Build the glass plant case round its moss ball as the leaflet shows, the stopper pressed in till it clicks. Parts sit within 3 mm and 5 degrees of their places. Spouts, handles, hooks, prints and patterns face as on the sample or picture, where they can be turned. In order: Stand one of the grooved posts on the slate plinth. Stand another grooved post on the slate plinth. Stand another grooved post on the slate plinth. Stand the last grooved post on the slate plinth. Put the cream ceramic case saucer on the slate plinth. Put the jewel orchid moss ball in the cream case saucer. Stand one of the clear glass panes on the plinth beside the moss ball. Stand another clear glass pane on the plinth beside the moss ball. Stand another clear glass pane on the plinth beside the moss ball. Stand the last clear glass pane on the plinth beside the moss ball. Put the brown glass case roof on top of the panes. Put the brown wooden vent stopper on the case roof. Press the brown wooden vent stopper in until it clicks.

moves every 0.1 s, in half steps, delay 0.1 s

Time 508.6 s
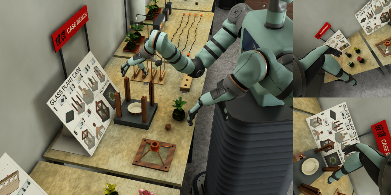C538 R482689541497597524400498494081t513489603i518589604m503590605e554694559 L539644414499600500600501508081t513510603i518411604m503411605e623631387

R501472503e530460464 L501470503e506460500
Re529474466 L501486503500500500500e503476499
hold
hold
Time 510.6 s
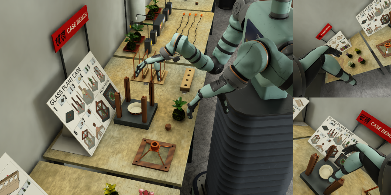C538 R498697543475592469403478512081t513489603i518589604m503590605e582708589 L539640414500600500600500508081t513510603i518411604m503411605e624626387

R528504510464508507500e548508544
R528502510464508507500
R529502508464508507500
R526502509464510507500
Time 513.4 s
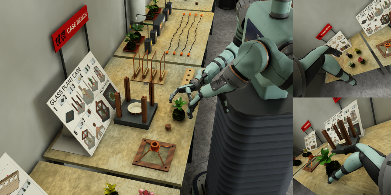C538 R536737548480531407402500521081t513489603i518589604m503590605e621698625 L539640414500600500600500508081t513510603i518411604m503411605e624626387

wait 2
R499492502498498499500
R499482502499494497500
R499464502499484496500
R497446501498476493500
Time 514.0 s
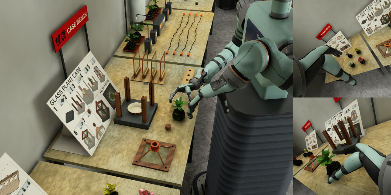C538 R536734548484531406402501517081t513489603i518589604m503590605e616694630 L539640414500600500600500508081t513510603i518411604m503411605e624626387

R496432501497470490500
R495424502498468489500
R495428502497468490500
R496438501496472492500
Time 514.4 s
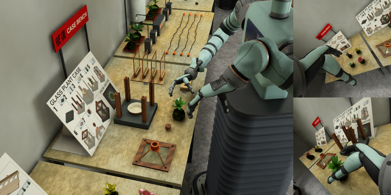C538 R536719548507530405400508495081t513489603i518589604m503590605e595676645 L539639414500600500600500508081t513510603i518411604m503411605e624626387

R497458501500482494500
R501476503501490496500
hold
R502494501
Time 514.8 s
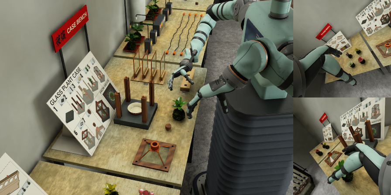C538 R535712548520529406402512483081t513489603i518589604m503590605e585665648 L539640414500600500600500508081t513510603i518411604m503411605e624626387

hold
hold
hold
R505494498497500501500
R511486493492498504500
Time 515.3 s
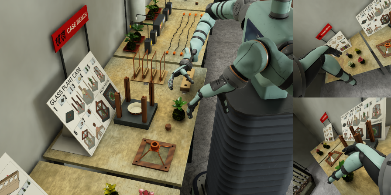C538 R536712548520529406402512483081t513489603i518589604m503590605e585665648 L539640414500600500600500508081t513510603i518411604m503411605e624626387

R515476486487498506500e496500499
R519466483482500509500e494496500
R516460484480504510500e496496501
R510460489482512511500e496496501
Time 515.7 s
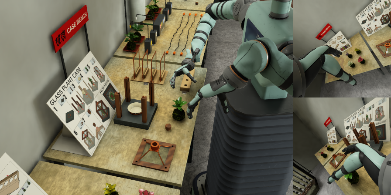C538 R539706545519520404402505482081t513489603i518589604m503590605e584665648 L539639414500600500600500508081t513510603i518411604m503411605e624626387

R502466494488522511500e494496500
R495478502495528509500e494496500
R490494511504532506500e494496498
R488512517513532500500e496498499
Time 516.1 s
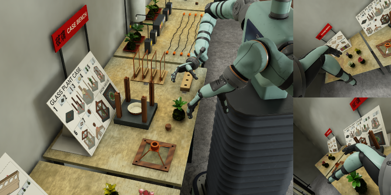C538 R538700544500513401400497499081t513489603i518589604m503590605e583664648 L539640414500600500600500508081t513510603i518411604m503411605e624626387

R493522519518528496500e496498499
R499526516522522493500
R502522513519514494500
R503514510512508496500
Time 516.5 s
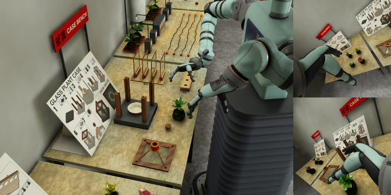C538 R535705548482527405402500518081t513489603i518589604m503590605e582664648 L539640414500600500600500508081t513510603i518411604m503411605e624626387

hold
hold
hold
R502504501
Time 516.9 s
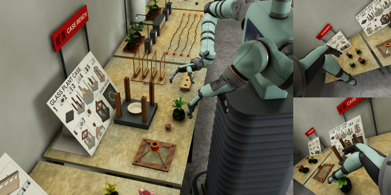C538 R536707549480531407402500521081t513489603i518589604m503590605e582664648 L539640414500600500600500508081t513510603i518411604m503411605e624626387

R502516501
R502542501
R501568503
R500586500
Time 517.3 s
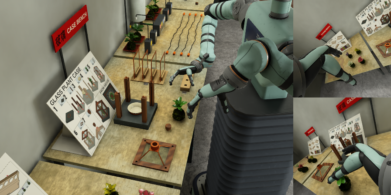C538 R536714549480531407402500521081t513489603i518589604m503590605e584670646 L539640414500600500600500508081t513510603i518411604m503411605e624626387

R502590501
R501578503
R501558503
R502536501
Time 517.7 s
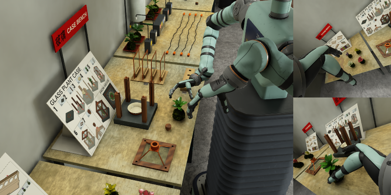C538 R536733549480530407402500521081t513489603i518589604m503590605e586680640 L539639414500600500600500508081t513510603i518411604m503411605e624626387

R502516501
R501504503
R501500503
hold
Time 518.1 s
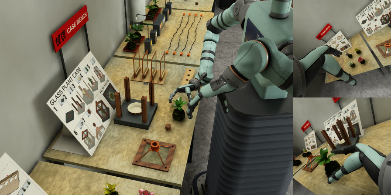C538 R536737549480531407402500521081t513489603i518589604m503590605e586682639 L539640414500600500600500508081t513510603i518411604m503411605e624626387

hold
hold
R499498496
R499502491
R498508482
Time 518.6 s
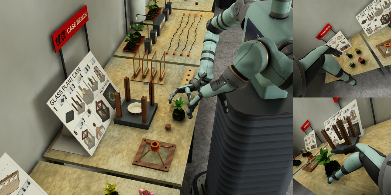C538 R535737548480531407402500521081t513489603i518589604m503590605e586682638 L539640414500600500600500508081t513510603i518411604m503411605e624626387

R496512475t500504501i499493501m500497500
R495514471t500506501m500495500
R496516469t500506501m500495500
R495516471t500502501i500498501m501500500
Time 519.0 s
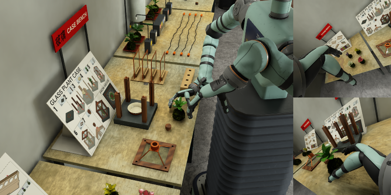C538 R534741541480531407402500521078t513494604i517583605m503585605e585688633 L539640414500600500600500508081t513510603i518411604m503411605e624626387

R495516473t500503501i500495501m500499500
R496510482t500499500i500496500m500498500
R499504491t500502500i500496500m500495500
Rt500502499i500496500m500495500
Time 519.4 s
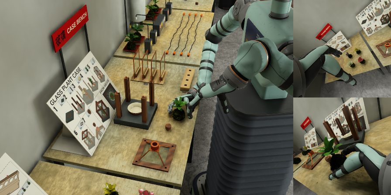C538 R533744537480531407402500521073t513496605i517578605m504583605e584691629 L539640414500600500600500508081t513510603i518411604m503411605e624626387

Rt500504500i500495500m500495500
Rm500495500
Rt500504500i500496500m500495500
Ri500495500m500495500
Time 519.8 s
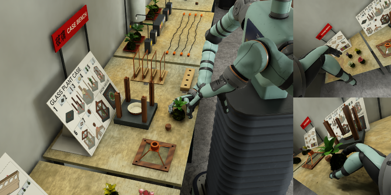C538 R533744537480531407402500521063t513500605i517573605m504577605e584691629 L539640414500600500600500508081t513510603i518411604m503411605e624626387

Rt500503500i500495500m500495500
Rt499503500i500495500m500495500
Rt499503500i500495500m500495500
Rt500503500i500495500m500495500
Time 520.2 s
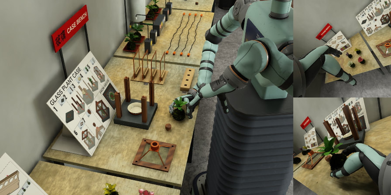C538 R533744537480531407402500521053t513504605i517567605m504571605e584691629 L539640414500600500600500508081t513510603i518411604m503411605e624626387

Rt500503500i500495500m500495500
Rt500503500i500495500m500495500
Rt500499500i501500500m500495500
Rt500502500i500499500m499500500
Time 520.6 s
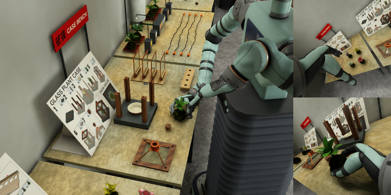C538 R533744537480531407402500521049t513504605i518564606m504566605e584691629 L539640414500600500600500508081t513510603i518411604m503411605e624626387

Rt500507500i500496499m500500499
Rt501512500i500493499m500499500
Rt500512500m500497500
Rt500512499i500493499m500496499
Ri499492499m500495499
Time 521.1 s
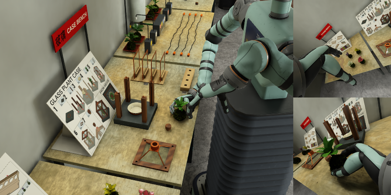C538 R533744537480531407402500521046t513507605i518563605m503567605e584691629 L539640414500600500600500508081t513510603i518411604m503411605e624626387

R502496501
R502494501
R502488501
R499474502499500502500
R493460502
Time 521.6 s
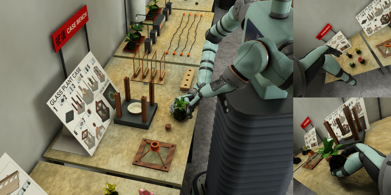C538 R533742537480531407402500521046t512506604i517562605m503566605e584690630 L539640414500600500600500508081t513510603i518411604m503411605e624626387

R482440504e478470522
R469422504500500500500
R458412505
R451406506
